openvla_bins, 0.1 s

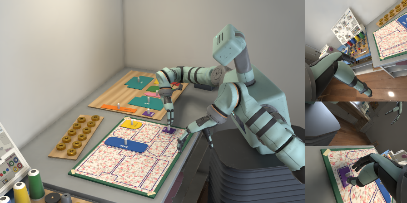R 76 88 1687, -1 90 44, 8 44 -89, 27, tips 13 20 105, 20 58 106, 5 60 105. L 133 141 1134, 0 90 45, 99 -6 13, 81, tips 13 10 103, 18 -89 104, 3 -90 105. Base. Camera 885, 0 -90 -44

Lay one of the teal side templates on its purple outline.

123 119 140 128 128 128 88 128 128 128 128 128 128 128 128 128 128 128 128 128 128 128 255 128 128 128 128 128 128 128 128 128 128 128 128
